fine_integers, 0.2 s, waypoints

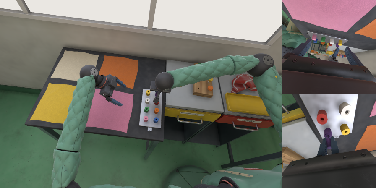R 656 295 915, 33 -10 -94, 31 95 0, 13. L 631 516 963, -22 -67 -70, 95 -31 0, 110. Base. Camera 196 549 1709, 49 -16 -86, -19 -98 7
65558,29466,91477,4330,27629,-724,1302,63131,51619,96324,20601,14961,-8596,11000,0,0,0

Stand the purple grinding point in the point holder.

65574,29456,91406,4330,27626,-719,2702,63160,51634,96292,20601,14963,-8599,11000,0,-1,0
